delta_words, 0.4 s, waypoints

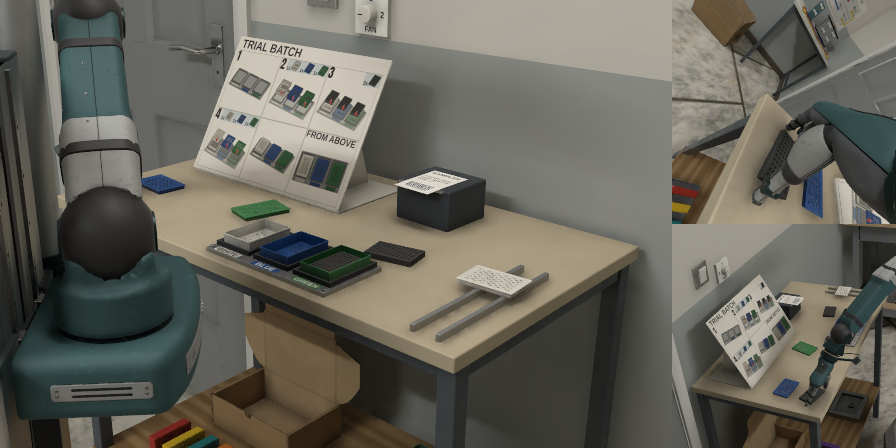R -447 565 1675, 20 97 13, -54 0 84, 69, tips 15 -11 123, 15 103 124, 6 43 75. Base. Camera 581, 0 35 94, 100 0 0

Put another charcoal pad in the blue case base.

R down 3 tipaway 0 close 11t500508501i500495501m500500500 B500500500
